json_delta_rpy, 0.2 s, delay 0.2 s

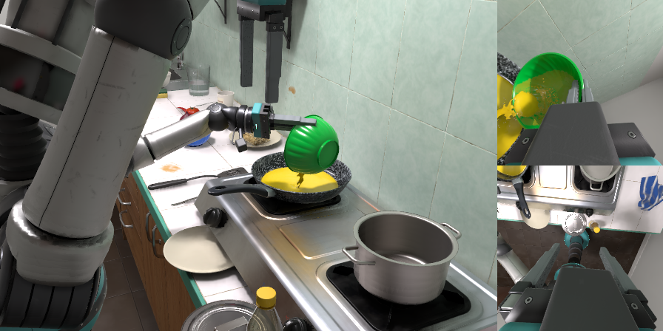R 339 -19 505, 0 0 -100, 0 -100 0, 80. L 610 274 312, 80 -60 1, -25 -33 91, 6. Camera 50 -652 691, 36 84 -41, 92 -39 1

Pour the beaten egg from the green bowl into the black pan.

{"left": {"position": {"x": -5.1, "y": 16.4, "z": -1.0}, "rotation": {"roll": -6.2, "pitch": -1.8, "yaw": 0.1}, "grip": 0.00}}
